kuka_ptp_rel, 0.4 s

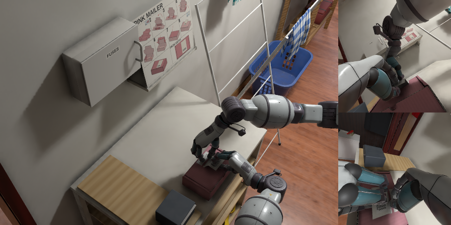R joints 48 27 -46 97 52 -68 -5, 658 2 867, -8 4 -100, 62 79 -2, 12, tips 21 42 153, 30 74 155, 6 73 154. L joints 53 35 -93 115 -48 -84 100, 586 5 882, 75 -2 -66, -66 0 -75, 15, tips 22 -40 153, 30 -75 154, 5 -75 154. Torso joints 543. Base. Camera 249 826 2094, 41 -55 -73, -80 -60 0

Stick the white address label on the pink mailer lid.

R: PTP_REL {A1 -0.02, A2 -0.02, A3 -0.02, A4 -0.08, A5 0.01, A6 0.03, A7 -0.03}
R: GRIP(23.2)
R: SET_middle({middle_x 0.0, middle_y 1.4, middle_z 0.0})
L: PTP_REL {A1 1.73, A2 0.51, A3 2.39, A4 2.44, A5 12.18, A6 1.22, A7 -3.76}
L: GRIP(15.6)
